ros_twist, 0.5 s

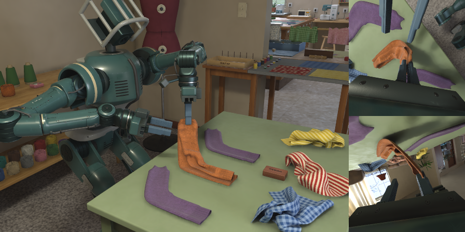R 450 -202 929, 84 49 -22, -48 87 7, 50. L 487 -132 939, 10 -15 -98, -56 81 -18, 4. Base. Camera 1035 -1054 1362, -51 78 -35, 84 54 -2

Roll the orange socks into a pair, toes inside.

right_twist: {linear: {x: -0.014, y: 0.031, z: -0.011}, angular: {x: 0.08, y: -0.28, z: 0.11}}
right_gripper: {position: 0.050}
left_twist: {linear: {x: 0.006, y: -0.008, z: 0.018}, angular: {x: -0.02, y: -0.02, z: 0.00}}
left_gripper: {position: 0.000}
cmd_vel: {linear: {x: 0.000, y: 0.000}, angular: {z: 0.000}}
